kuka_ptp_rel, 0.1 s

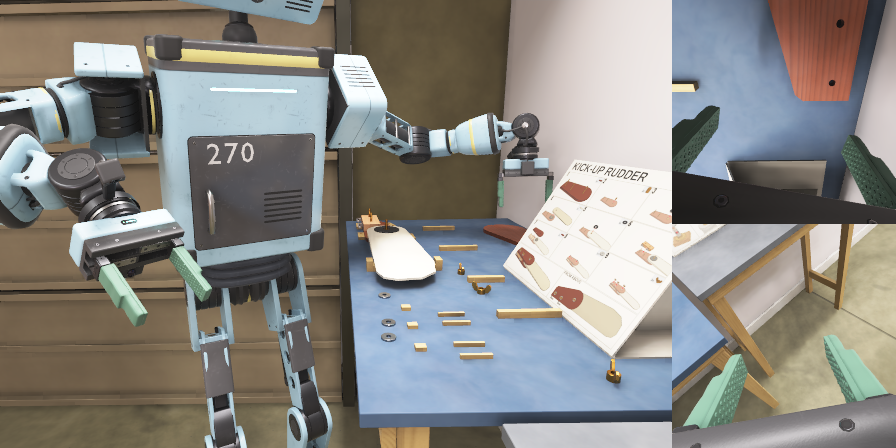R joints 71 70 -82 134 -158 46 62, 452 -219 165, 74 35 -57, 43 -90 1, 70. L joints -39 59 68 83 -106 98 103, 159 742 135, 11 -5 -99, 66 75 3, 110. Torso joints 506. Base. Camera 922 -253 348, -86 45 -23, 47 88 -2

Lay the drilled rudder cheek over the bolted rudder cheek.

L: PTP_REL {A1 0.34, A2 1.16, A3 -1.03, A4 -3.66, A5 -0.76, A6 -0.67, A7 1.76}
